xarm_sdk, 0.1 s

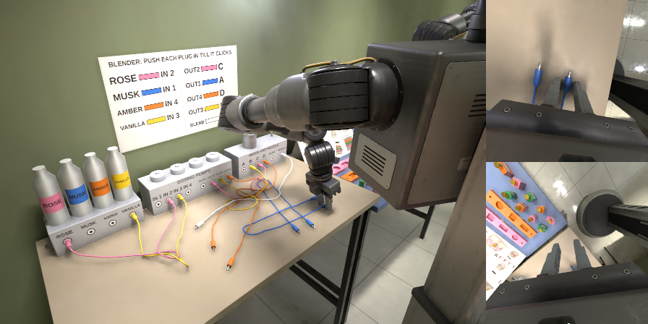R 374 -169 249, 0 0 -100, -100 -2 0, 26. L 346 98 15, 9 -25 -96, -94 -34 0, 26. Camera -393 519 590, 88 -16 -45, -19 -98 -2
right.set_servo_cartesian([374.0, -169.0, 248.6, 179.9, 0.0, -88.6])
right.set_gripper_position(203)
left.set_servo_cartesian([346.4, 97.7, 14.7, -179.8, -15.3, -70.0])
left.set_gripper_position(198)

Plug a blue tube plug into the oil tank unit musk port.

left.set_servo_cartesian([345.8, 97.1, 14.6, -179.8, -15.3, -70.0])
left.set_gripper_position(0)
